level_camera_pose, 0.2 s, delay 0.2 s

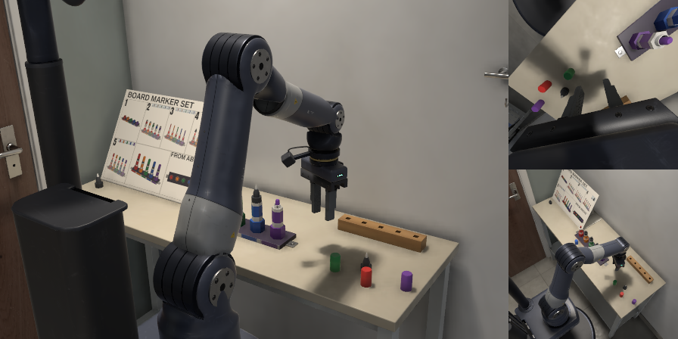R 138 576 1195, -1 100 0, -53 0 85, 39. Base. Camera 693, -1 37 93, 100 3 0
R535644549499600500447500585039 B500500500

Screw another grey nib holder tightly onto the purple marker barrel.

R551648536500600500401500517039
